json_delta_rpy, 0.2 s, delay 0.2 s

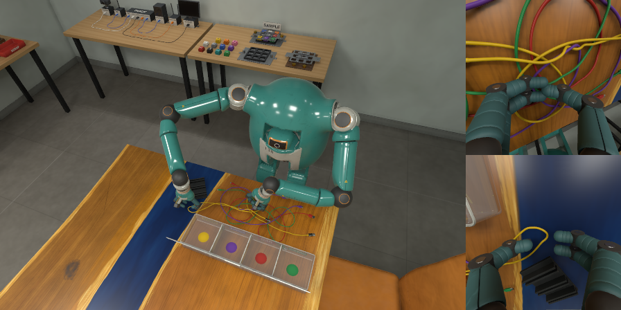R 447 -350 778, -1 1 -100, 1 -100 -1, 30, tips 0 -24 130, 12 23 131, -12 23 131. L 319 -60 766, -5 -34 -94, -16 -93 34, 0, tips 0 6 128, 12 -2 129, -12 -2 129. Base. Camera 1056 182 2017, -60 -28 -75, -37 93 -4

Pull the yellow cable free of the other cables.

{"right": {"position": {"x": 0.0, "y": 0.4, "z": 3.3}}}
